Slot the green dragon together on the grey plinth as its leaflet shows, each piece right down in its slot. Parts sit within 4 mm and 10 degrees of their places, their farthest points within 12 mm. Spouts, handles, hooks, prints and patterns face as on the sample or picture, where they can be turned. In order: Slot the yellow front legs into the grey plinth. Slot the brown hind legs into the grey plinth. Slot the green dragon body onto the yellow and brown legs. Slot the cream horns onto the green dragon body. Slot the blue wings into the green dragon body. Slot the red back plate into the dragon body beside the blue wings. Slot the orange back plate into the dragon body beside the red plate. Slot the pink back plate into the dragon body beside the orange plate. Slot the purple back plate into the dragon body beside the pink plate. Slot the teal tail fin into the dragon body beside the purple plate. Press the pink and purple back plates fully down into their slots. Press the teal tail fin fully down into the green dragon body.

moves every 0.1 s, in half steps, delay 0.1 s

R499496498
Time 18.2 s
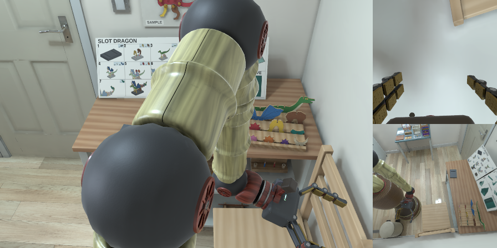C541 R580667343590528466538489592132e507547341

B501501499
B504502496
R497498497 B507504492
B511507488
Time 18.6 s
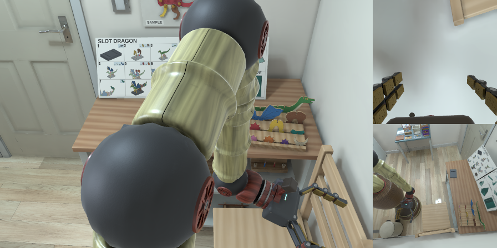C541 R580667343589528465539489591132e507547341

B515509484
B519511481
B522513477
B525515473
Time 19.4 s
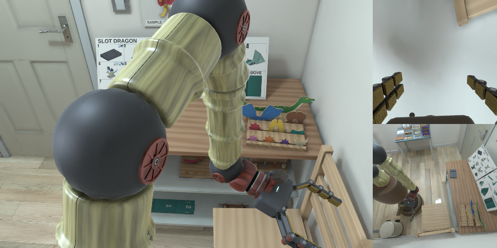C541 R574667345583528451553489584132e502547355

B539522459
B541523457
B543524455
B545525454
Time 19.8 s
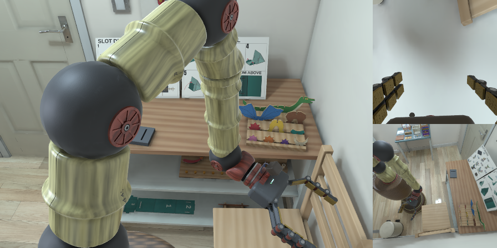C541 R570667347577528443562489578132e500547363

B546526453
B547527451
B547527451
B547526451
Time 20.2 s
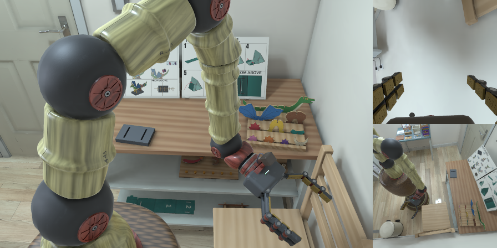C541 R565667351567528431574489567132e499547379

B547526451
B546526452
B546526453
B545525454
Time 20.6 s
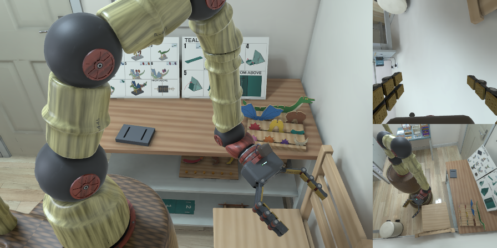C541 R561667354556528422582489556132e500547392

B543524455
B541523457
B539522459
B537521461
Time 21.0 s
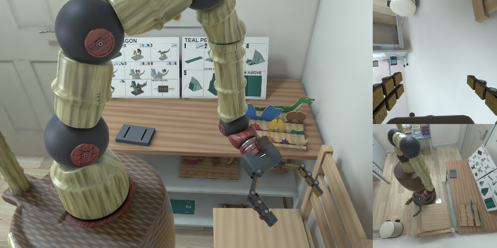C541 R558667358546528415589489545132e502547404

B534520464
B532519467
B529517470
B525515473
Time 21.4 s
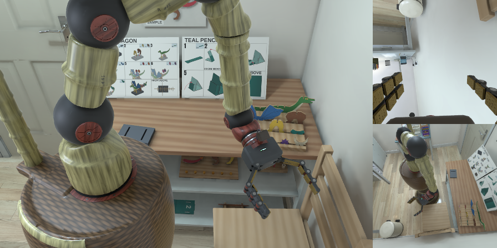C541 R556667361538528412593489536132e504547411

B522513477
B518511481
B515508484
B511506488
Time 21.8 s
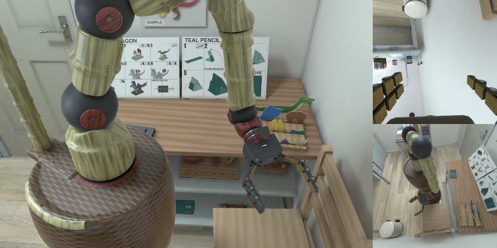C541 R555667364532528409595489530132e507547417

B507504492
B503502496
hold
hold
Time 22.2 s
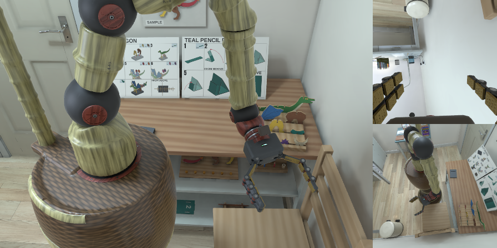C541 R555667364530528409595489528132e508547418

hold
hold
hold
R499496504505502495500
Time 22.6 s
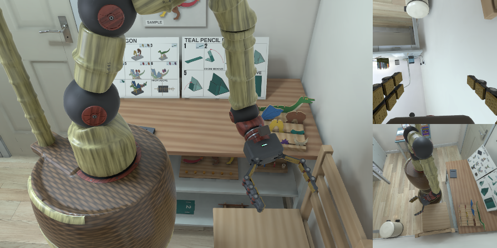C541 R555667364530528409595489528132e508547419

R502496516512508484500
R507494533521514471500
R515492554532520460500
R521492575543528448500
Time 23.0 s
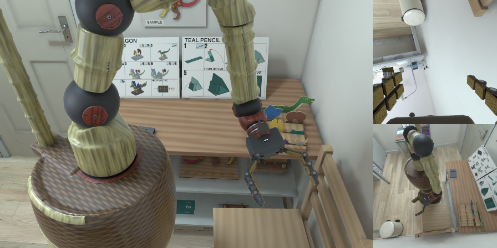C541 R557666369528534410594472519132e506545420

R528490598553534439500
R535484621564540432500
R539476645571544430500
R541466665578546430500
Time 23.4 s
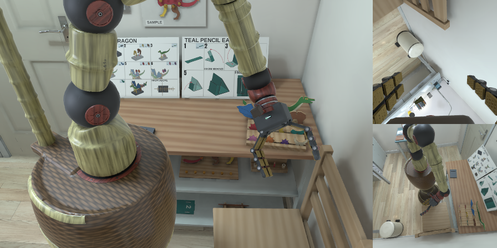C541 R563664392527556422570433476132e497537423

R542454682583548435500
R540440690587550440500
R536426691587548448500
R527416682582542458500
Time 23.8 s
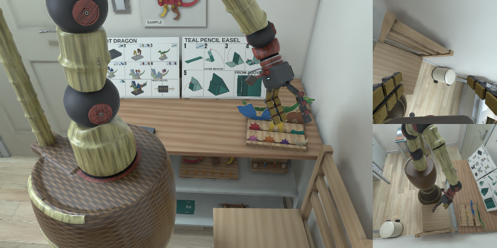C541 R572654431537580452519443420132e484527424

R519414661574536468500
R511420634564530477500
R506430602549522484500
R502452564533514491500
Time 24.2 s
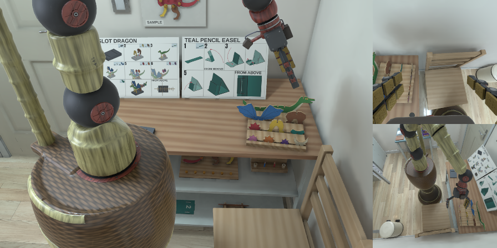C541 R576638463547587483486488402132e473521422

R501474531517506495500
hold
hold
hold
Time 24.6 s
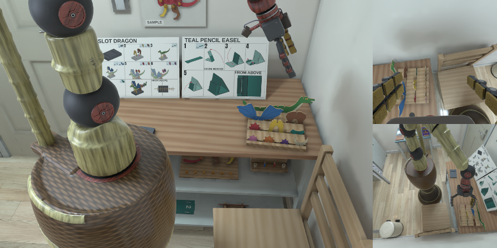C541 R576633469549587490482500402132e470519421

hold
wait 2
R497494497
Re484538488
R497494497
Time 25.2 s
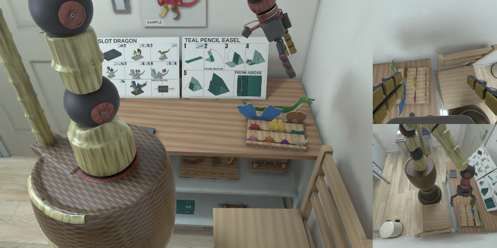C541 R576633469549587491482500402132e470519421

hold
hold
R500496508502500499460
R502496522502500499460
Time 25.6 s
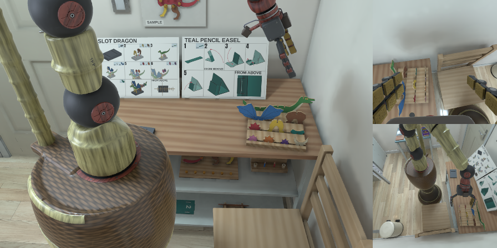C541 R576633469549587491482500402132e470519421

R506496542500500500460
R509498562
R514498577
R515498583502500499460
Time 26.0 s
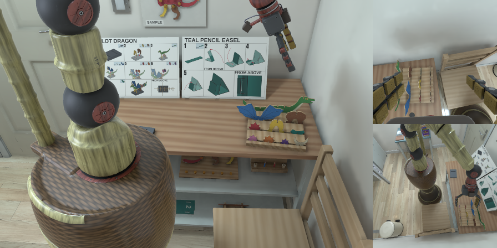C541 R578633480549587490482499402127e473521426

R514496579502500501460
R513494573502500499460
R511494561502498499460
R508496550502498499460
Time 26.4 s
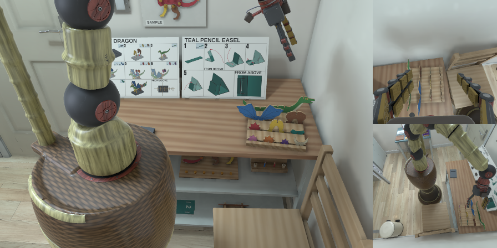C541 R582633498548587491482500402088e480527438

R506494534502500499460
R503496518502500499460
R500496506502498499460
R498496501500498500467
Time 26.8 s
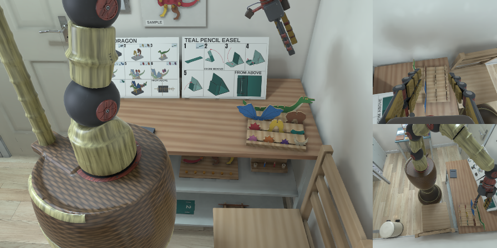C541 R583633504548587491482500402052e481529441

R499496498500500500500
hold
hold
hold
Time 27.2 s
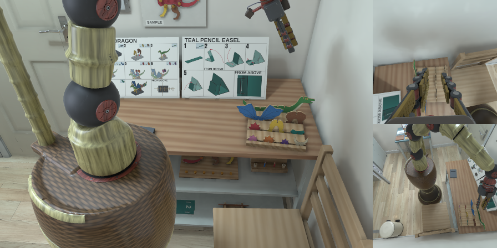C541 R583633504548587491482500402028e481529441

R497500497
R497508497e504518507
R498518499e507530509
R498528499e507538509
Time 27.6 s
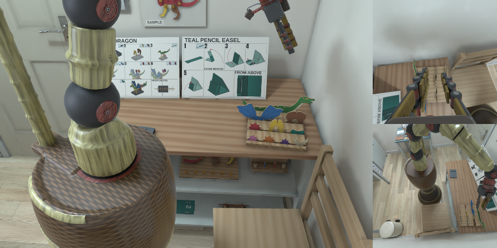C541 R583634503548587492482501402028e481530441

R499532498e507542509
R499540498e507548509
R499548496e507552510
R498544499e507550509
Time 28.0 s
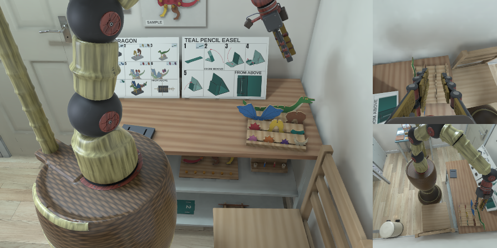C541 R583643504548587491482500402028e482537441

R498538499e507548509
R498534499e506546507
R499538496e506548507
R499540496e507548509
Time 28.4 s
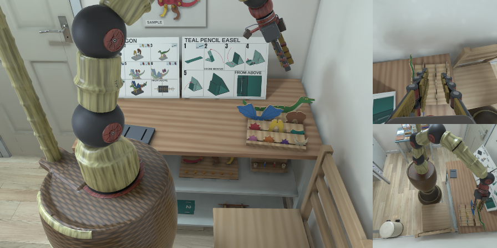C541 R583652504548587491482500402028e482547441

R499538498e507546509
R498530499e504542507
R498530499e504544507
R498536499e506546507
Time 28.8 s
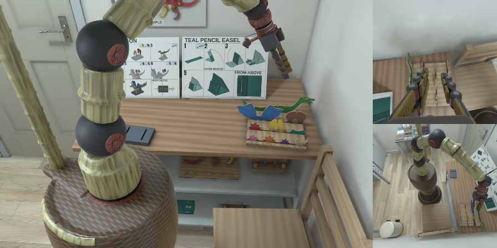C541 R583661504548587491482500402028e482555441

R499538498e507548509
R499536498e507546509
R499532498e504544507
R498532499e504544507
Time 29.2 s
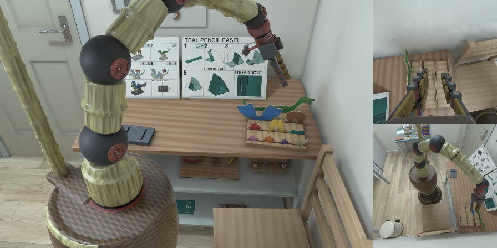C541 R583670504548587491482500402028e482565441

R498534499e504544507
R499536498e506544507
R499534498e506544507
R499534498e506544507
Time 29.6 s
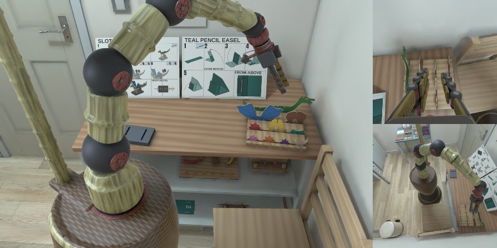C541 R583677504548587491482500402028e482572441

R498534499e504542507
R498532499e506542507
R499532498e504542507
R499534498e506542507
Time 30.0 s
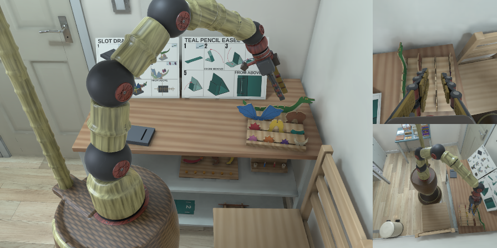C541 R583685504548587491482500402028e482579441

R499532496e506540507
R498530499e504538507
R498526499e504538507
R498528499e504538507
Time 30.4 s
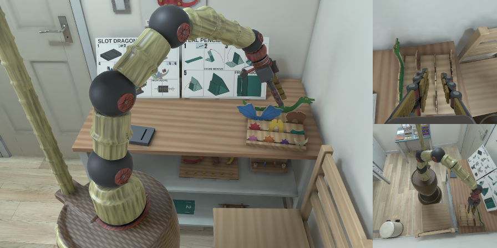C541 R583692504548587491482500402028e482587441

R499528498e506538507
R499528498e506538507
R499528498e506538507
R499528498e504538507
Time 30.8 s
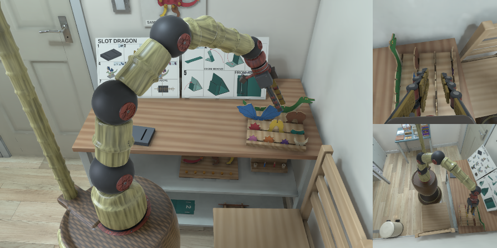C541 R583700503548587491482500402028e482595441

R499526498e504536505
R498520499e504534505
R498512499e501528504
hold
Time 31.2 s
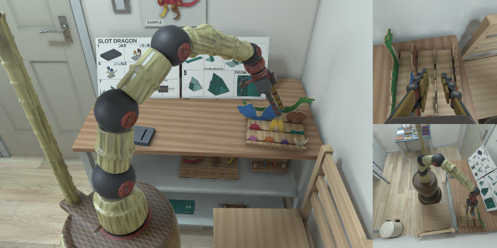C541 R583705504548587491482500402028e482600441

Re506510507
hold
hold
hold
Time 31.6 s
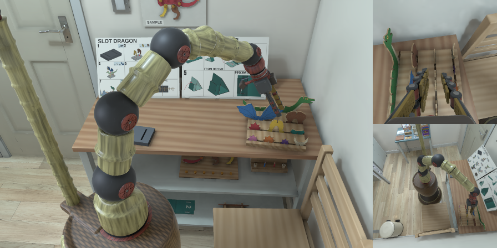C541 R583705504548587491482500402028e481602441

R501506498499500498500
R503516497
R505532496499500498500
R507544496501502498500
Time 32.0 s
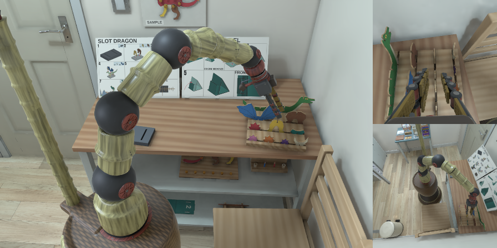C541 R583708503549587491482500402028e482603442

R505552496
R501550498499500498500
R499540498
R499528498500500500472
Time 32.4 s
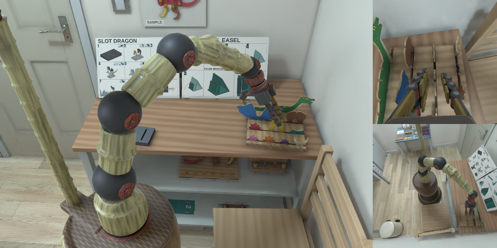C541 R585719503550586491481500402028e485607444

R499518498
R499510498
R498504499
R498498499
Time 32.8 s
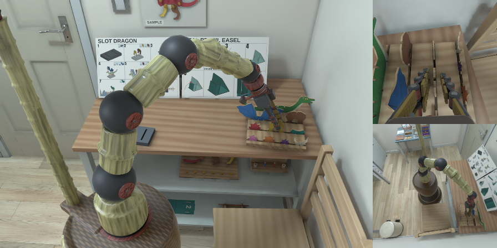C541 R585723503550586490481500402020e486609445

hold
hold
hold
hold
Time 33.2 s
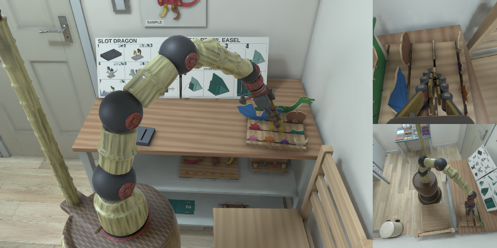C541 R585723503550586491481500402004e486609445

hold
R500496500
hold
R500498500
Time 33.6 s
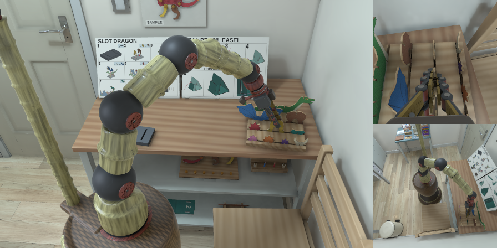C541 R585723503550586490481500402003e486609446

hold
hold
R499486498
R498472499
R496456499
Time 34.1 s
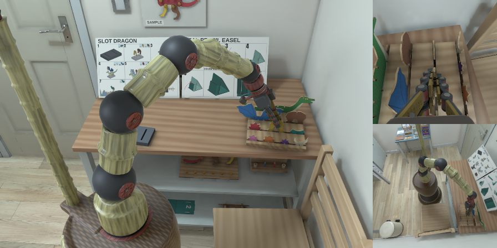C541 R585722503550586490481500402003e486608445

R487444499500496500500
R462434498500490500500
R437428499500484500500
R413436500501478502500
